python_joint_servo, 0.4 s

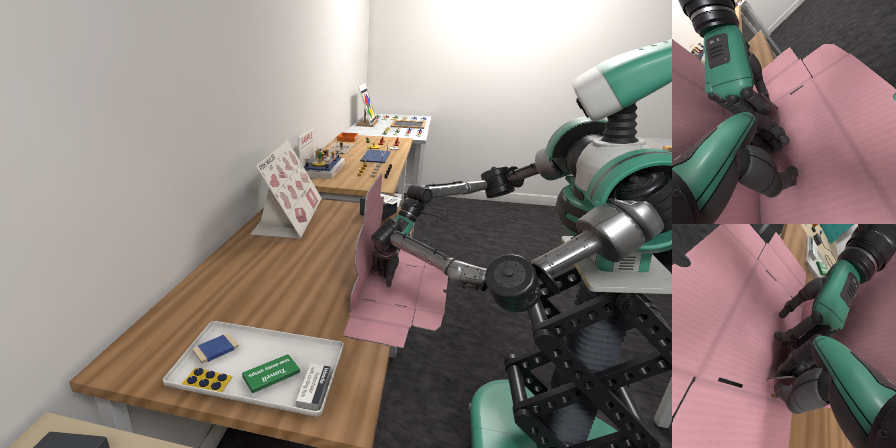R joints 53 37 -57 92 62 -57 -35, 547 -86 808, 24 -12 -96, 31 95 -4, 0, tips 14 38 123, 21 51 124, 4 50 125, -13 50 121, -28 49 109. L joints 57 21 -54 70 78 -70 -55, 542 23 796, 1 0 -100, -7 100 0, 33, tips 16 -27 123, 21 -75 124, 4 -74 124, -12 -77 122, -28 -79 109. Torso joints 240. Base. Camera 447 1092 1437, 21 -89 -40, -97 -24 1
right.servo_j([0.926, 0.645, -0.991, 1.612, 1.086, -0.996, -0.612])
right.gripper.move(0.000)
right.move_thumb(0.014, 0.038, 0.123)
right.move_index(0.021, 0.051, 0.124)
right.move_middle(0.004, 0.050, 0.125)
right.move_ring(-0.013, 0.050, 0.121)
right.move_little(-0.028, 0.049, 0.109)
left.servo_j([1.003, 0.362, -0.935, 1.220, 1.366, -1.214, -0.960])
left.gripper.move(0.033)
left.move_thumb(0.016, -0.027, 0.123)
left.move_index(0.021, -0.075, 0.124)
left.move_middle(0.004, -0.074, 0.124)
left.move_ring(-0.012, -0.077, 0.122)
left.move_little(-0.028, -0.079, 0.109)
torso.move(0.240)
base.move(0.000, 0.000, 0.000)

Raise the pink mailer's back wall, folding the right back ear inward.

right.servo_j([0.993, 0.562, -1.078, 1.537, 0.952, -1.123, -0.557])
right.move_thumb(0.018, 0.066, 0.110)
right.move_index(0.020, 0.038, 0.118)
right.move_middle(0.005, 0.042, 0.121)
right.move_ring(-0.012, 0.048, 0.120)
right.move_little(-0.027, 0.048, 0.109)
left.servo_j([0.999, 0.345, -0.954, 1.164, 1.347, -1.208, -0.984])
left.gripper.move(0.042)
left.move_thumb(0.015, -0.019, 0.125)
left.move_index(0.020, -0.075, 0.125)
left.move_middle(0.004, -0.076, 0.125)
torso.move(0.238)
